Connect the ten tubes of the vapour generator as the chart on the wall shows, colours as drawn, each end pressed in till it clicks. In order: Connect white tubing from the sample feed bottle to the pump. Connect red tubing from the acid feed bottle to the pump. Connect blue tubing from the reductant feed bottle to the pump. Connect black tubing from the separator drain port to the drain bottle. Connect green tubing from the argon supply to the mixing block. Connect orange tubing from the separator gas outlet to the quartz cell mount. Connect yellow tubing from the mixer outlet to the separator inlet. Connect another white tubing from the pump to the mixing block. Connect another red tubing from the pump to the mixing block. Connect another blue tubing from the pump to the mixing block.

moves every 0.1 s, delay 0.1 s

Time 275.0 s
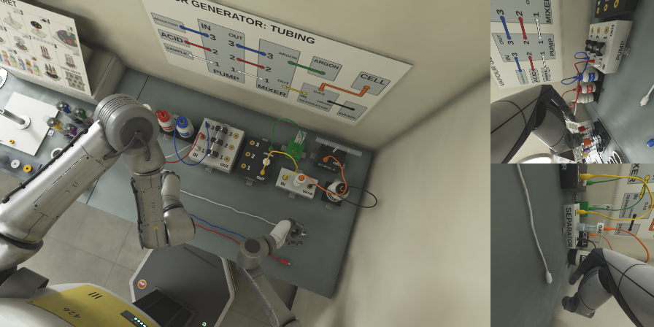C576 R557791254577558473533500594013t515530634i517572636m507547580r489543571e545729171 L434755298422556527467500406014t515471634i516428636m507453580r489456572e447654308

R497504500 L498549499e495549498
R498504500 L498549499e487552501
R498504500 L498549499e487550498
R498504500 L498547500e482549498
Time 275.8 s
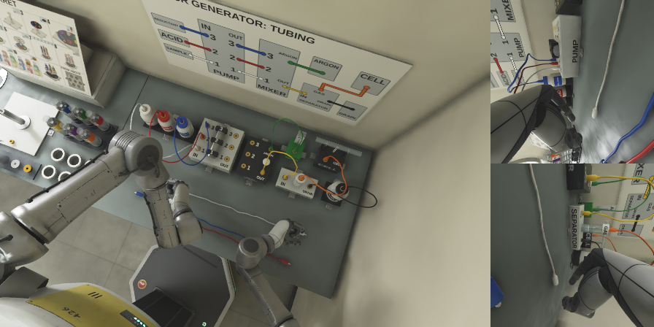C576 R556795254577558473533500594013t515530634i517572636m507547580r489543571e543730172 L433794298422556527467500406014t515471634i516428636m507453580r489456572e436693304

L499505500
hold
L499499499500500499500
hold
hold
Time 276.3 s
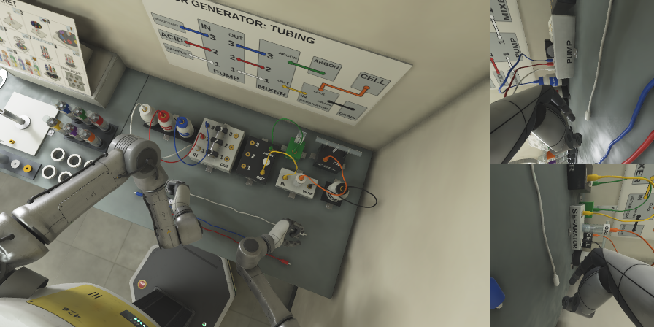C576 R556796254577558473533500594013t515530634i517572636m507547580r489543571e543730172 L433796298423557527467500406014t515471634i516428636m507453580r489456572e435695304

R499498499 L499499500
L500499500
hold
hold
hold
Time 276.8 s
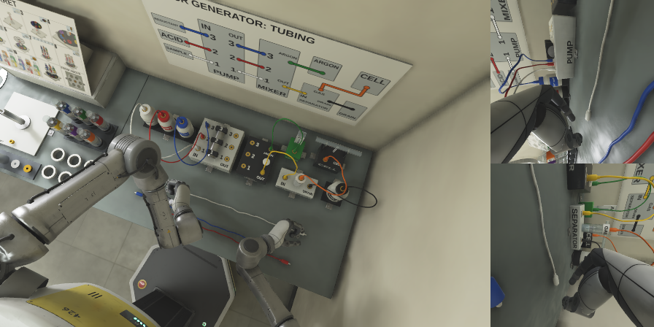C576 R556795254577558473533500594013t515530634i517572636m507547580r489543571e543730172 L433796298423557527467500406014t515471634i516428636m507453580r489456572e436695304

Re493505497
Re479515488
Re467522482
Re461524482
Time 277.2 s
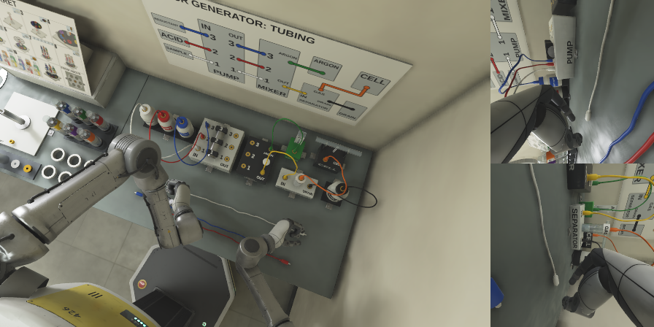C576 R556795254577558472534500594013t515530634i517572636m507547580r489543571e535736167 L433796298423557527467500406014t515471634i516428636m507453580r489456572e436695304

Re458522485
Re456521488
Re453519491
Re451518495
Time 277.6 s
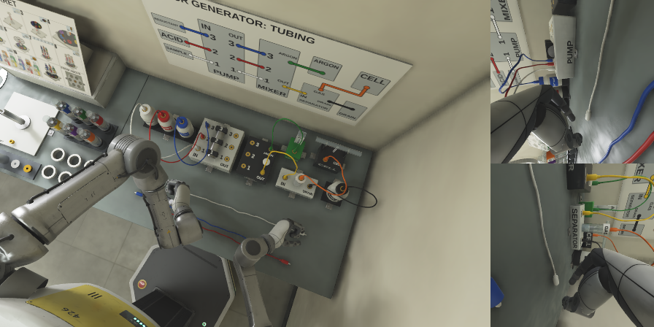C576 R556795254577558472534500594013t515530634i517572636m507547580r489543571e517745160 L433796298423557527467500406014t515471634i516428636m507453580r489456572e436695304

Re450515499
Re453512502
Re470507503
hold
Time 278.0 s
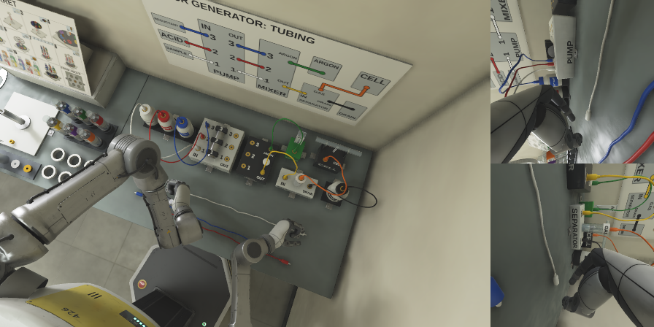C576 R556795254577558473534500594013t515530634i517572636m507547580r489543571e498750160 L433796298423557527467500406014t515471634i516428636m507453580r489456572e436695304

R499500499500500499500
hold
hold
R500509500500499500500 L500510500e492512498
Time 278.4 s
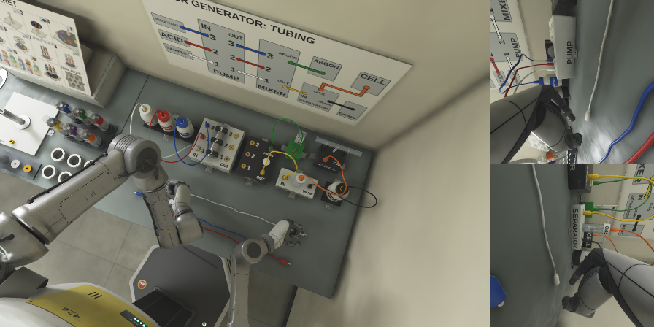C576 R556796254577557472534500594013t515530634i517572636m507547580r489543571e498750160 L433796298423557527467500406014t515471634i516428636m507453580r489456572e436695304

R500519501500498500500 L501520500e486523495
R500517501 L500518501e486522495
R499510500 L499511500e489514498
R498504497 L498505497500500499500e490510500
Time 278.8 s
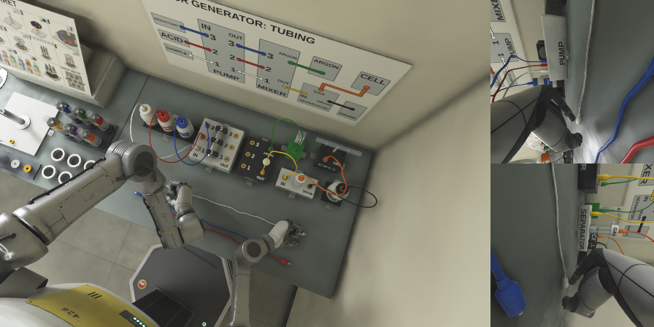C576 R557802254578557474532500595013t515530634i517572636m507547580r489543571e499749161 L434803298422557527467500406014t515471634i516428636m507453580r489456572e430703302

R497501495 L498501495e492507500
R498500497 Le495504500
R499499500i500499499 L499500499
R500496501i500498499 L499497501i500502500
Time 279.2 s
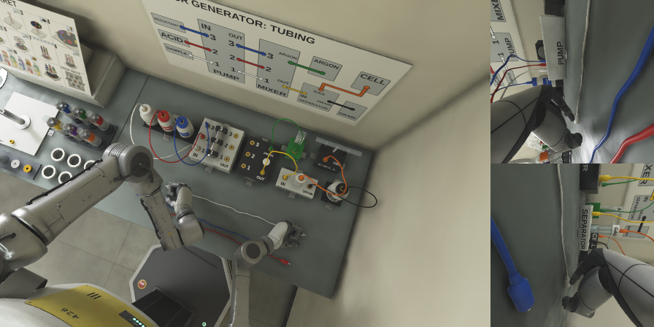C576 R556802254578557474532500595013t515530634i516572636m507547580r489543571e499749160 L434803297423557527467500406014t515471634i516427636m507453580r489456572e428705302

R500494502 L500494502
R501496507 L503496507
R502501513i500500501 L505501512
R502505511 L503505510i500499500
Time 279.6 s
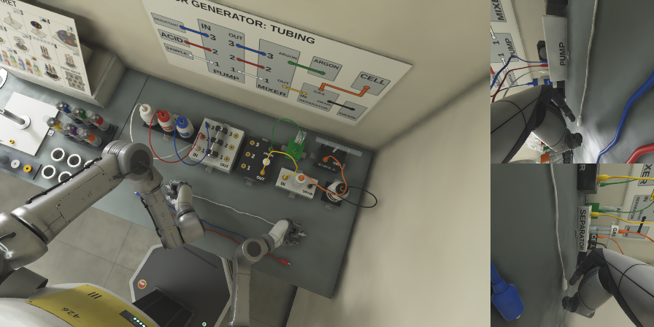C576 R557802257578557474532500595013t515530634i516571635m507547580r489543571e499750163 L435802300423557527467500406013t515471634i516429636m507453580r489456572e428703303

R501507505 L501508505
R500507501 L500508501
R499505499 L499506499
R499503499
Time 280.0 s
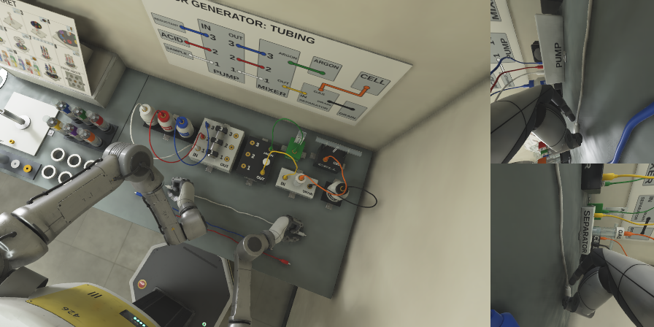C576 R558805258578557474532500595013t515530634i516571636m507547580r489543571e500750166 L436805302423557527467500406014t515471634i516428636m507453580r489456572e428705302

L499501499
Ri500500499 Li500501500
hold
Ri500496500 Li500503500
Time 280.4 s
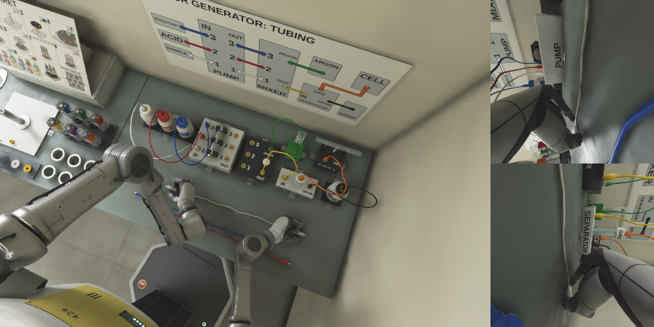C576 R558805258578557474532500595013t515530634i516571635m507547581r489543571e500750166 L436805302423557527467500406014t515471634i516428636m507453580r489456572e428705302

R499500499t501504500 Lt501496501i501506500
Ri501495500 Li501506500
Ri501493500 Lt501496500i501508499
Rt500503500i501492499 Lt501493499i501509499
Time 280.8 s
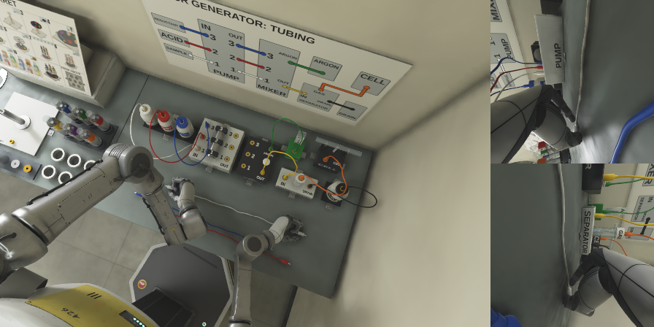C576 R558805259578557474532500595008t516533634i516569636m507547581r489543571e500750166 L436805302423557527467500406010t515469635i516431636m507453580r489456572e428705302

Ri501492499
Rt500503500i501491499 Lt501495500i501508499
Rt500503500 Lt501496500i501509499
Ri501492499 Lt501495500
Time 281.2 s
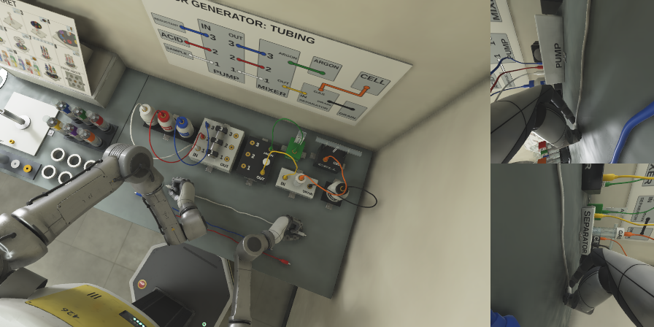C576 R558805259578557474532500595002t516536634i517564637m507547581r489543571e500750166 L436805302423557527467501406004t516464635i517435637m507453580r489456572e428705302

Rt500503501i501491499 Lt501494500i501509499
Rt500503499i501491497m500500499 Lt501494500i501509499
Rt501512496i503483494m500500497r500500498 Lt501493498i502510497
Rt502521491i505476489m500500496r500500497 Lt501484494i503518493m500500497r500500497
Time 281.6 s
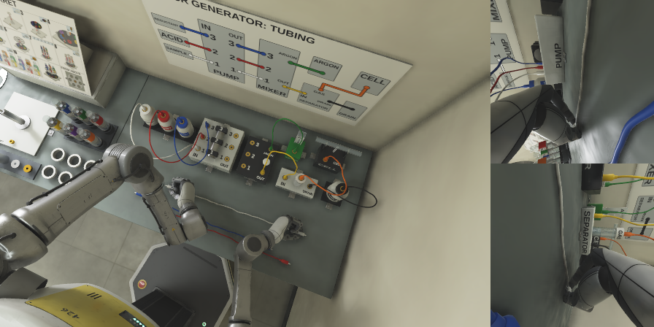C576 R558805259578557474532500595001t516537634i517561636m507547579r489543571e500750166 L436805302423557527467500406000t516463636i517439637m507453580r489456572e428705302

Rt502523490i505475488r500500497 Lt503475490i505525489
R499501498t502523491i505473488m500500497r500500497 L498501498t503472488i505524488m500500496r500500497
R499497498t502522492m500500497r500500497 L498497498t503473489m500500497r500500497
R498492498t502522492m500500497r500500497 L499492498t503474489i505525488m500500497r500500497
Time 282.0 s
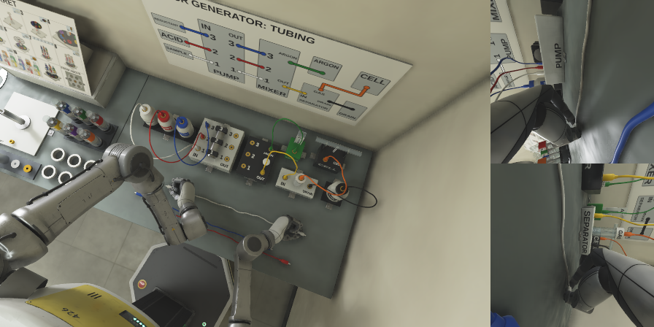C576 R558805258578557474532500595000t517538633i518560636m507547575r489544567e500750165 L436805301423557527467500406000t517461634i517439636m507453576r489456568e428705302

R497483499t502520493i504477491m500500497r500500497 L501484499t502479492i504523490m500500497r500500497e504487507
R497478500t501513496i502485495m500500497r500501497 L501479499t501486495i503516494m500500497r500500497
R498485500t501511497i502488496m500500497r500501497 L500485499t501488496i502515495m500500497r500499497
Rt501511497m500500497r500501497 Lt501488496m500500497r500499497
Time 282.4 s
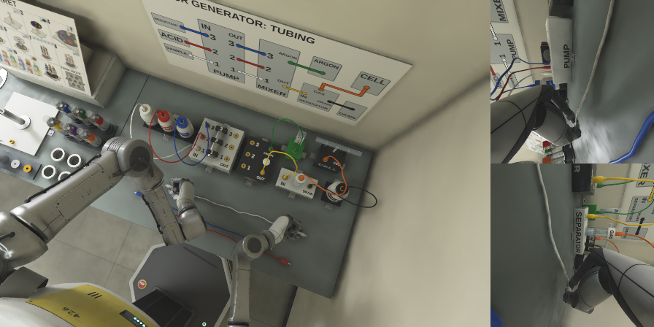C576 R557798258577558474532500595000t516537634i517560636m507547571r489544563e499750164 L436798301423558527467500406000t517462634i519439636m507453572r489456564e429700305

Rt501512497m500500497r500501498 Lt502488496i501514495m500500497r500499497
Rt501512497m500501498 Lt501488497m500499497r500499498
Rt502512496m500501498r500502499
L499499499t502487496i502513495m500499498r500498499
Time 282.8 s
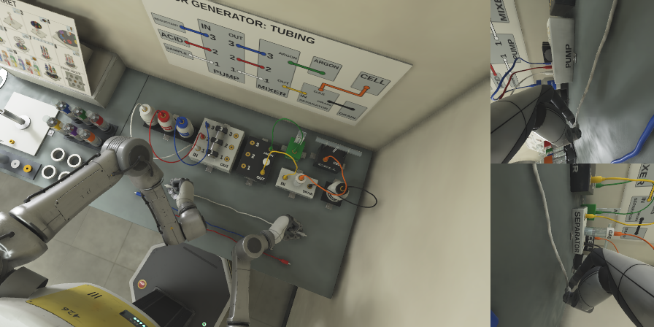C576 R557798258578557474532500595001t516537634i518560636m507548568r489546561e499750164 L436798301423557527467500406001t516462635i517439636m507452569r489455561e429700305

hold
hold
R498491500501500501500 L499492500500500499500
R497482500501499503500 L500484499499501497500
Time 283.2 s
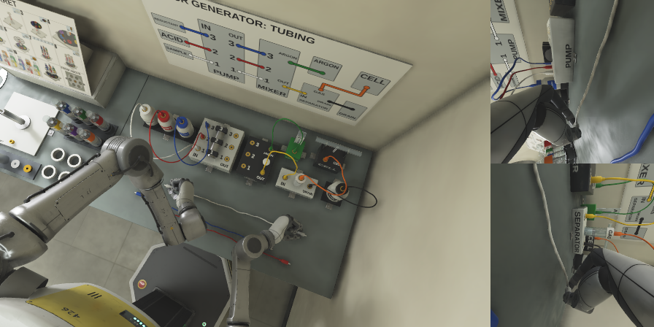C576 R557797259577558474532500595001t516537634i518560636m507548568r489547560e498750164 L436797301423558527467500406000t516462634i517439636m507451568r489453560e429699306

R494474501502498506500 L502475498497502493500
R490468503504497510500t502513496i502487495m500501500 L503468498496503490500t502486496i502515495e493470521
R487464505505497513500t502516495i502484494 L505464498496503487500e490465523
R484463506505496516500t503518494i503482493 L507462498495504484500t502484495i503517494e486464523
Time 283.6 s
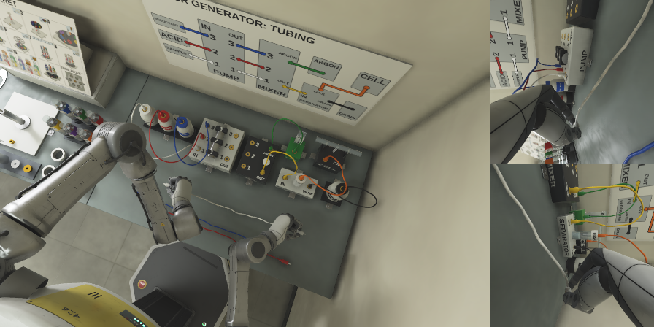C576 R553785260569570481528499596001t516537634i517560636m507549568r489547560e497750161 L439785300434570527463500407000t517462635i517439636m507451567r489453560e425687314

R482468507505496517500t503520493i504480492 L509467498494504483500t503482493i504520492e483468521
R481475509506496517500t503522492i504477490 L510474498493504483500t503479492i504522491e480473519
R481482510507497517500t504524491i503475489 L510479499494504483500t503477491i504524489e479478516
R483486510507498515500t503523491i499474488 L509483500495503484500t503476490i502527488e480482513
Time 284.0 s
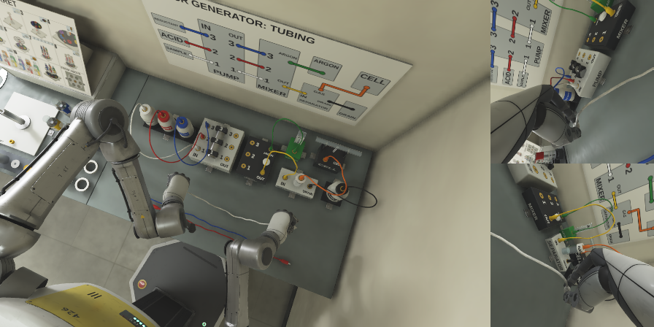C576 R544774264550586491522497597000t517538634i520560636m507549568r489547560e498750162 L444773300456587523457502410000t517461634i519439636m507452567r489453560e417675323

R489491506504499509500t503517494i500481492 L505491500496502490500t504476490
R496496502502499504500t503511497i502488496 Lt503479492i504523491
Rt503511497 L500500499t503481494i503521492
R501500499500500500500t503511497 Lt502489497i501514495
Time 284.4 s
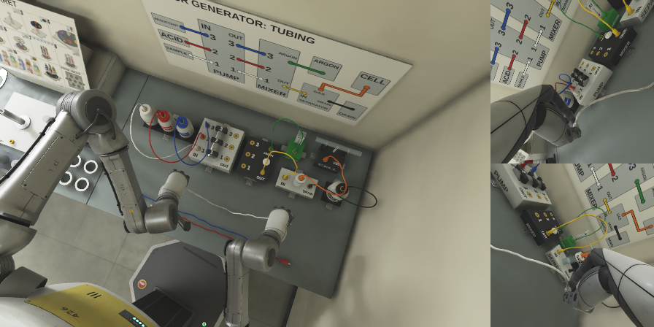C576 R541772267542591496521495598001t516537634i517560636m507549568r489547560e499750162 L446771300464591521456503410000t517461634i518439637m507452567r489453560e414673324

hold
Li502513495
R499500499 Lt503487496
R500500498
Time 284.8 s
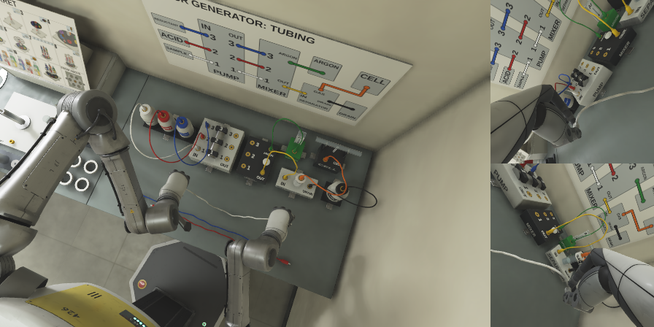C576 R541773266542591495521495598001t516537634i517560636m507549568r489547560e499750162 L446771300464591521456503410001t516462635i517439636m507451567r489453560e414673324

hold
hold
hold
Le488510502
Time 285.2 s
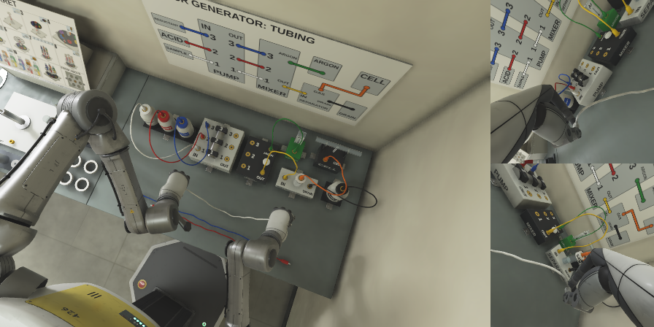C576 R542773266542591495521495598001t516537634i517560636m507549568r489547560e499749162 L446771300464591521456503410000t516462635i517439636m507451567r489453560e414673324

Le469528502
Lt503486495i502514495e457541499
Le455545494
Rt503512496i502488496 L499500500t503484495i503517494e457546489
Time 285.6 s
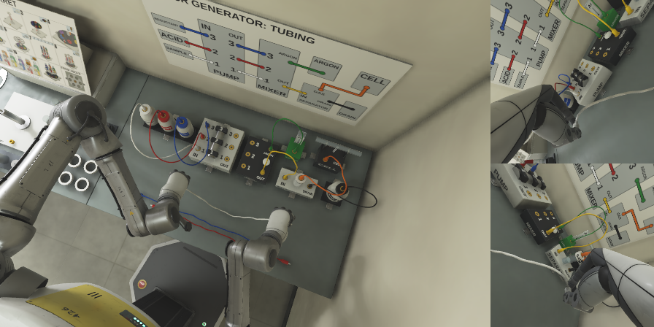C576 R542773266542591495521495598001t516537634i517560636m507549568r489547560e499750162 L446771300463591520456502410000t517462634i517439636m507451567r489453560e398688324

L499500500501500499500t503482494i503519493e460546484
Lt504479492i504521491e463544480
Lt504477491i505524490e466544475
Lt504475490i505526489e470543471
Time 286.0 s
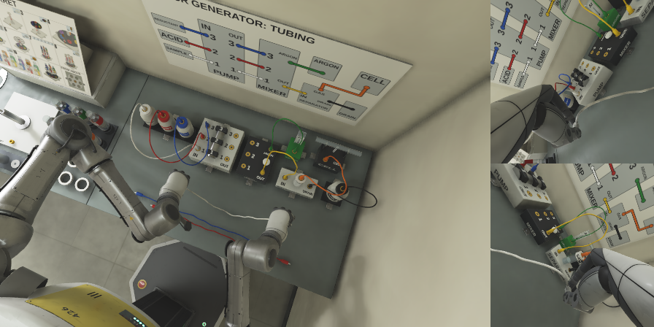C576 R542773266542591495521495598001t516537634i517560636m507549568r489547560e499750162 L446771300464591520456503410000t517461634i518439636m507451567r489453560e382707315

Lt504475490e473541468
Lt504475490e477539465
Lt504475490e480538462
Rt504512497 Le484537459
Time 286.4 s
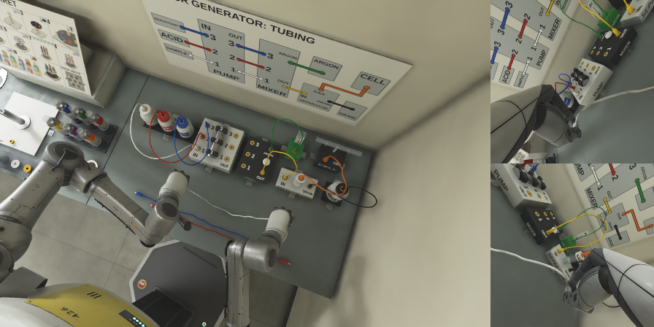C576 R542773266542591495521495598001t516537634i517560636m507549568r489547560e499750162 L446771300464591520456502410000t517461634i517439636m507452567r489453560e372724300

Rt504512497 Le487535456
Rt504512497 Le492525464
Rt504512497
Rt504512496 L500499499t504477491i504523490
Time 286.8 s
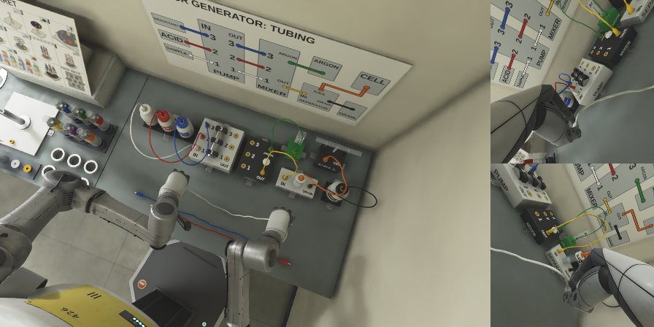C576 R542773266542591495521495598001t516537634i517560636m507549568r489547560e499750162 L446771300464591520456503410000t517461634i517439636m507452567r489453560e368734287

Rt504512496 Lt503485495i503516494
Rt504512496 Lt503488496i502513495
Rt504512497
R497499500502501502500t504512497 L501498499500500498500t503488496
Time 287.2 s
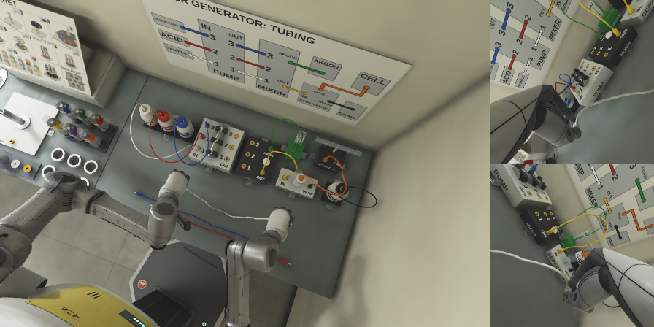C576 R542773266542591495521495598001t516538634i517560636m507549568r489547560e499750162 L446771300464591521456503410000t517462634i518439636m507452567r489453560e368734287

R492498505507502507500t504512497 L505493500498501492500t503488496
R487497509511503510500t504512496e494501498 L509489501496502487500
R484498511513504512500t504512496e500500494 L510489502495502486500
R485500511514505512500t504512496e500500494 L510490503496501486500
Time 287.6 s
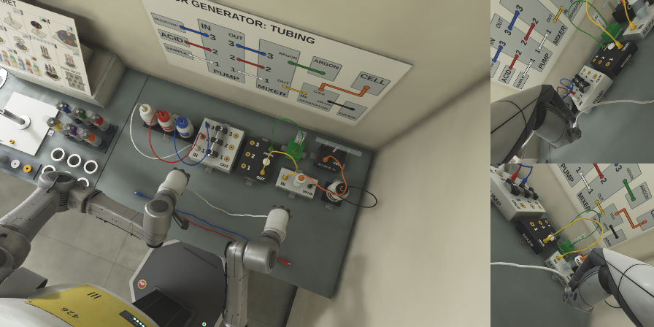C576 R536772270530595507527485595001t516538634i517560637m507549568r489547560e497750161 L450768301479596517455506411000t516462634i518439636m507452567r489453560e364733287

R486501511513507512500t504512496e500499495 L511491504496501486500
R486501512513507513500t504512496e497500498 L511491505495501486500t504487497
R486501514512508513500t504512496e498500500 L511491506495500486500t504486496i502515495
R486501515511508513500t504512497e501500502 L511491507495500486500t504487497i501513496
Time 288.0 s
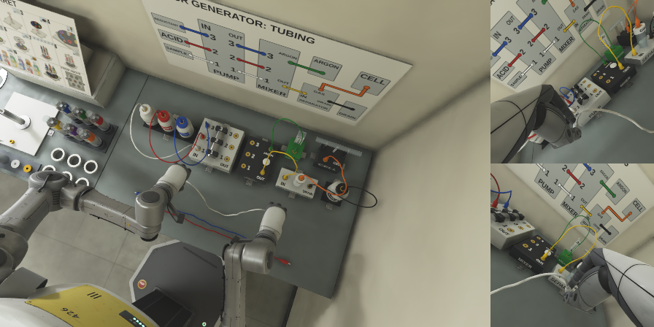C576 R530773277513597522541474587001t516538634i517560636m507549568r489547560e496750160 L456764303499599510456509411000t516462635i518439636m507452567r489453560e359732287

R486501516511508513500t504512496e503500503 L512492508495500486500t504487496
R486501516510509513500t504513496i502486495e503501505 L513493508495500486500t504486496i502515495
R486502517509510513500t504514496e502501509 L514493509494500487500t504483494i503518493
R487502518508510514500t505516495i503484494e501501512 L514494510494499487500t505481493i504520492
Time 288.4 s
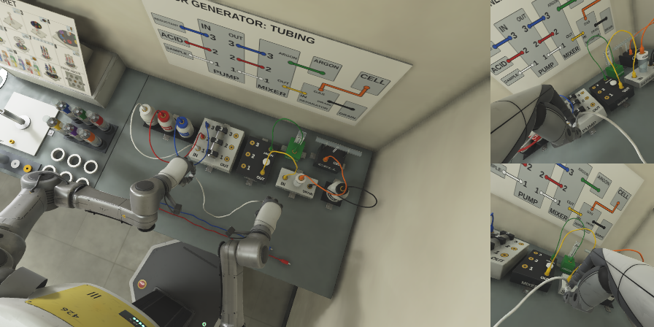C576 R523774285498593535558472577001t516538634i517560636m507549568r489547560e497750162 L463761306519598501457510410000t517462635i517439637m507452567r489453560e355731287

R487502520508510514500t505518494i503481493e501501514 L514496512494499487500t505479492i504522491
R487501521507511514500t504515495i502486495e501501517 L514497512494499487500t505476490i504524489
R487501522506511514500t504513495i502487495e502500519 L515498513493499487500t505475490i503527488
R488501523505511514500t505516495i503484494e503500522 L516500514493499487500
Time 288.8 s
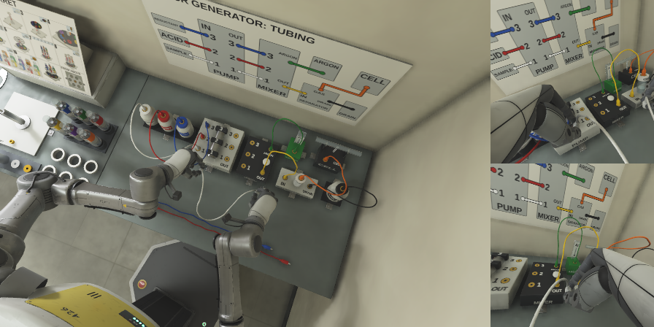C576 R517775295485587546575479563001t516538634i517561636m507549568r489547560e497750169 L470760312537592492460508409000t517461634i518439636m507452567r489453560e354731287

R488502524504512515500t505518494i504481493e503500524 L517501515493499487500i504526488
R487501527503513514500t504514496i502485495e502499529 L519503517493499488500
R486501532501514512500t504513496i501486495e499497537 L522504521494499490500
R485502534499514509500t505515495i501483493e497496543 L523510523494498494500
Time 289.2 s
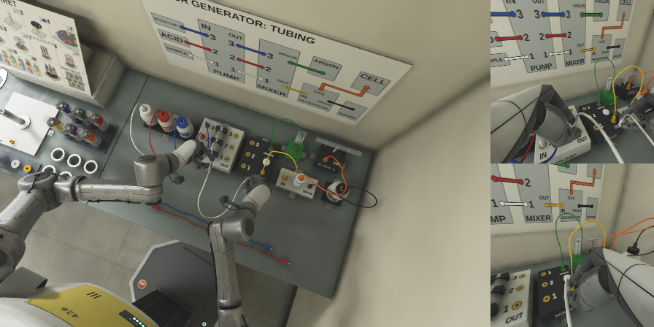C576 R511776308477581553588494547001t517538634i517561637m507549568r489547560e497750181 L479761319552584483463505407000t517461634i517439636m507452567r489453560e357732287

R487502531498513505500t505518494i503481493e498495541 L521524521496498497500
R490505524498510502500t505520492i503479491e501494534 L517535516498498500500
R493512515499506501500t502522492i504474489e506494523 L512537509499499501500
R496519508499504500500t502522491i505473488e511495514 L507533504499499500500
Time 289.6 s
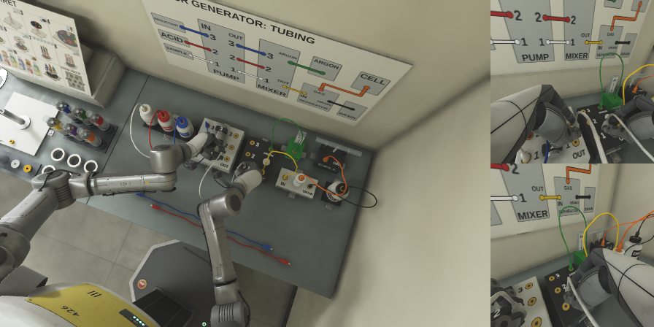C576 R506779319481582554594500533000t517538634i517560636m507549568r489547560e497748195 L487774327554581480465501406000t517461634i517439636m507452567r489453560e366734287

R498521504t502521492i505474489e514495510 L504527502
R499518502500501500500t502518494i504478491e513495508 L503520501t503475490i505527488
R500510500t501516495i503480492e507497505 L501510500t502480493i504523491
Rt501511497i503485495e503499503 Lt501487496i503516495
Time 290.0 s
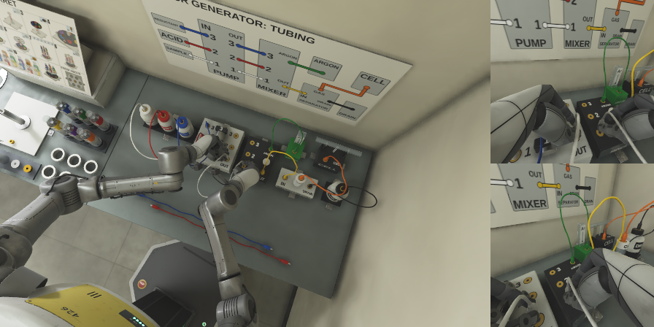C576 R506787321483582555595499530001t516538634i517560636m507549568r489547560e502746198 L488783328555581480465500406000t517461634i518439636m507452567r489453560e369736284

R500499499t501511497 Lt501488496i501515495
Rt501512496 Lt501487496
Rt501513496 L500499499500500501500t502487496
Lt502487496i503515495
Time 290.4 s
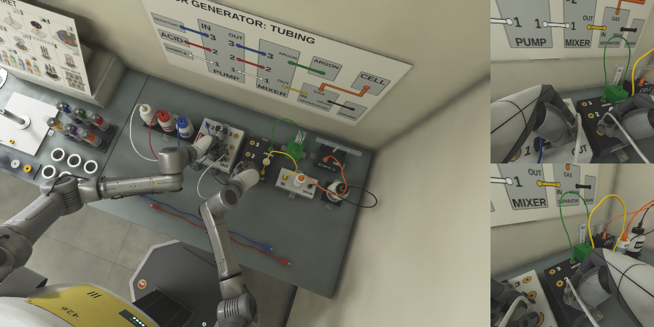C576 R506787321483582554595500531001t516536634i519559636m507549568r489547560e502746198 L488783328554582480465500406000t516462635i517439637m507452567r489453560e369736284

hold
hold
hold
hold
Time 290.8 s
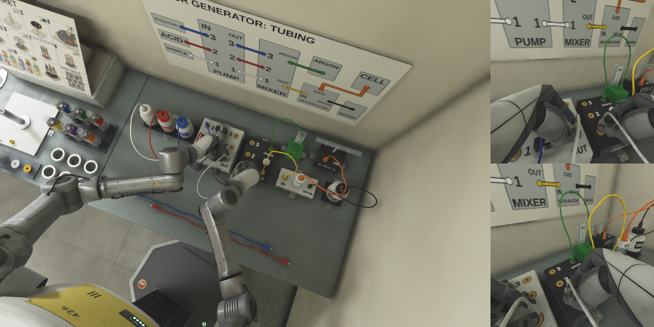C576 R506787321483582554595500531001t516536634i519559636m507549568r489547560e502746198 L488783328554582480465500406000t516462635i518439637m507452567r489453560e369736284

hold
hold
hold
hold
R501501498499500500500e505498503 L500502499501500500500
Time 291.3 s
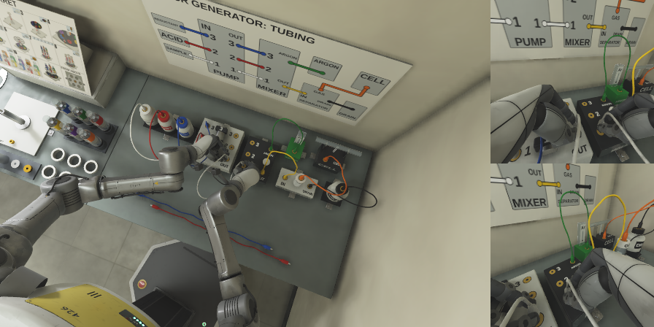C576 R506787321483582554595500531001t516536634i519559636m507549568r489547560e502746198 L488783328554582480465500406000t516462635i518439637m507452567r489453560e369736284

R502502497498500500500e509497504 L500504498502500501500
R502503497498500500500e510497504 L500504498
R501503498e509497504 L500504499
R501502498e506498503 L500503499
